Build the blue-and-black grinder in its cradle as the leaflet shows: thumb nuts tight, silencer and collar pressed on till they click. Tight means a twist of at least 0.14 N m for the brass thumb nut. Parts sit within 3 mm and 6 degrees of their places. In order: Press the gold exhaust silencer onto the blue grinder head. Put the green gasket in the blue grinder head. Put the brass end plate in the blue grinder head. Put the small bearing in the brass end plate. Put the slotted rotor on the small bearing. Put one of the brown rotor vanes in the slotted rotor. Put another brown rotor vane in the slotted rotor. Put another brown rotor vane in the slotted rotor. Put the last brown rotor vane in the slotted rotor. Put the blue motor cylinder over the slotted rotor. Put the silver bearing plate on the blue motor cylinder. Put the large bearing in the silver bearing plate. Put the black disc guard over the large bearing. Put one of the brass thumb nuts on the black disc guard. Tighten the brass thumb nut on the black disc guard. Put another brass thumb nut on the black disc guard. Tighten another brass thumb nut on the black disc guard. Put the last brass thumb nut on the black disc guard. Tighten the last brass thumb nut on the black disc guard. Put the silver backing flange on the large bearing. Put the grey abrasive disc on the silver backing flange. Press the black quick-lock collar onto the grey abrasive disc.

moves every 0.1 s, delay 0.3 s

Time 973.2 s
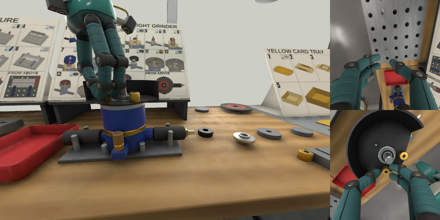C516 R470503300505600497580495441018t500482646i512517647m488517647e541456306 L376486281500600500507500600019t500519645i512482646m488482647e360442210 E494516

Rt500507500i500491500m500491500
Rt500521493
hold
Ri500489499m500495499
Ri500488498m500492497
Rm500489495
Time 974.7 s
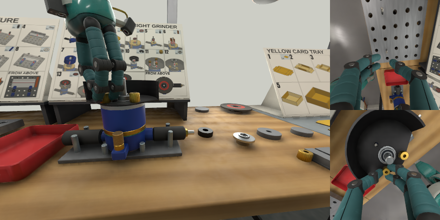C516 R470504300505600497580494441006t500488645i512514649m488509647e540456306 L376486281500600500507500600019t500519645i512482646m488482647e360442210 E494516

Rm500504501
hold
R501503500499508501500i500488497m500501500
R501503500499517501500m500498500e506500501
R501503500500522501500
R501503500500524500500
R501503500500524500500
R501503500500524501500
R501503500500524501500e504497500
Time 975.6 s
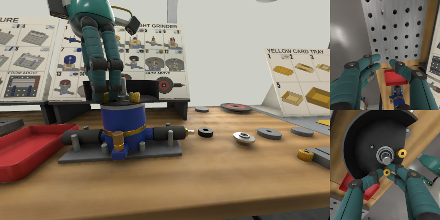C516 R470504301504600496566495425006t500489645i512513649m488511648e541456306 L376486281500600500507500600019t500519645i512482646m488482647e360442210 E494516

R500503499499524500500
R499503499500516500500
R499502499500507500500
hold
hold
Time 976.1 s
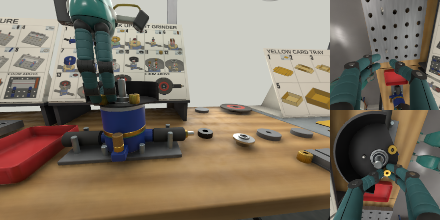C516 R470504301502600495528495404006t500490645i512511649m488514649e543455306 L376486281500600500507500600019t500519645i512482646m488482647e360442210 E494516

R499502499500513501500
R499502499500523501500
R499502499500517500500
hold
hold
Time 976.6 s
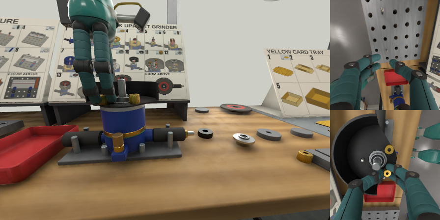C516 R471504301502600495520495402006t500490645i512510649m488515649e544455306 L376487281500600500507500600019t500519645i512482646m488482647e360442210 E494516

hold
Rt500510495i500495498m500494498
Rt500503499i500498500m500498500
Rt500499500i500501500m500501500
Rt500498500i500502500m500502500
R498497499t500497500i500504500m500503500
R498492499t500496500i500505500m500505499
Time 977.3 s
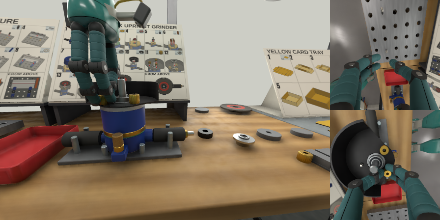C516 R471504301501600495500495400005t500490645i512509648m488516649e544455306 L376487281500600500507500600019t500519645i512482646m488482647e360442210 E494516

R498490499500501501500t500492500i500511499m500503498
R498491500500498501500t500492500i500509498m500500498
R499495500500483500500t500496500i500505498m500498498
R499498500500467500500t500500501i500500499m500497499
R499500499500460500500e496502500
